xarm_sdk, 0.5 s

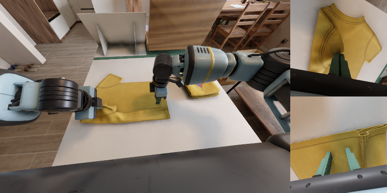R 491 -102 815, 0 0 -100, -100 2 0, 36. L 441 177 868, 40 -1 -92, 92 -2 40, 2. Base. Head -6 54. Camera 204 -7 1245, 58 -6 -81, -10 -100 0
right.set_servo_cartesian([491.1, -102.2, 814.6, 179.8, -0.2, -91.2])
right.set_gripper_position(278)
left.set_servo_cartesian([441.4, 176.8, 867.6, 156.3, 0.2, 88.9])
left.set_gripper_position(18)
base.move(0.0, 0.0, 0.0)
head.move(-5.7, 54.3)

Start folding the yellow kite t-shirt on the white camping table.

right.set_servo_cartesian([491.3, -102.3, 813.7, 179.8, -0.2, -91.2])
left.set_servo_cartesian([441.7, 174.9, 866.4, 145.2, 0.3, 88.8])
left.set_gripper_position(0)
base.move(0.1, 0.0, 0.0)
